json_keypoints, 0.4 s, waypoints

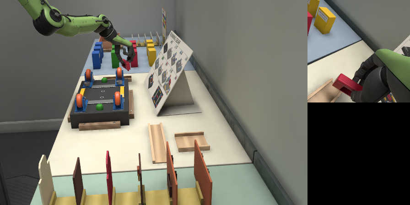R 492 -453 109, 1 -5 -100, 72 -69 4, 13, tips 15 32 124, 24 59 125, 6 60 125, -10 42 56. Base. Camera -892 -1237 566, 83 39 -39, 41 -91 -3
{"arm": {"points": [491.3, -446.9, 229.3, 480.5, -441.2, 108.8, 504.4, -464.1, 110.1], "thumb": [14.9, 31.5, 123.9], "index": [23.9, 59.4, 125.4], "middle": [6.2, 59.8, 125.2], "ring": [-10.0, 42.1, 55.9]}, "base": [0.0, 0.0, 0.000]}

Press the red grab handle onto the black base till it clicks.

{"arm": {"points": [383.4, -392.0, 275.3, 377.5, -390.2, 155.0, 392.4, -403.7, 155.8], "thumb": [15.9, 40.6, 121.3], "index": [22.9, 53.8, 123.5], "middle": [5.7, 55.3, 123.4], "ring": [-10.0, 42.1, 55.7]}}
